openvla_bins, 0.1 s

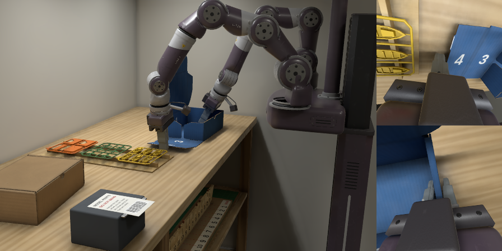R 65 -21 1896, -42 77 48, 39 -33 86, 19. L -83 68 1517, 6 91 40, 36 -40 84, 0. Base. Camera 447, 2 -97 -23

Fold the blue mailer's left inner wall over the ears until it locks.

128 128 128 128 128 128 49 129 128 131 131 128 126 0 128 128 128
